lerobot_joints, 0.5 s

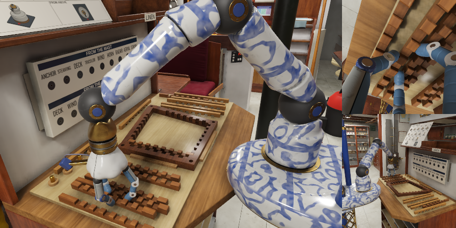R joints -39 39 0 89 0 52 129, 461 327 46, 0 0 -100, 0 -100 0, 36, tips 0 -8 148, 29 19 145, -30 18 147. Torso joints 549. Base. Camera 143 677 487, 37 -83 -43, -92 -39 -2
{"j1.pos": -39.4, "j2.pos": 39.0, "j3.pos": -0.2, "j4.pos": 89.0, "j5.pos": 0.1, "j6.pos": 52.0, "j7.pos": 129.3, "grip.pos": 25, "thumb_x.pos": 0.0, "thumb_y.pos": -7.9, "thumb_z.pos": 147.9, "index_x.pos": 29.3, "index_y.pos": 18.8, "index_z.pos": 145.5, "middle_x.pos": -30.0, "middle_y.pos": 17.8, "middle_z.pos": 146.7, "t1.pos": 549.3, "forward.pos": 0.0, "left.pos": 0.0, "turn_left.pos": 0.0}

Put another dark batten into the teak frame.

{"j1.pos": -32.3, "j2.pos": 33.8, "j3.pos": 4.6, "j4.pos": 93.0, "j5.pos": -2.8, "j6.pos": 53.5, "j7.pos": 105.5, "grip.pos": 15, "thumb_x.pos": 0.0, "thumb_y.pos": 2.8, "thumb_z.pos": 143.2, "index_x.pos": 29.0, "index_y.pos": 11.5, "index_z.pos": 144.5, "middle_x.pos": -29.6, "middle_y.pos": 11.0, "middle_z.pos": 146.1, "t1.pos": 549.3, "forward.pos": 0.0, "left.pos": -0.1, "turn_left.pos": 0.0}
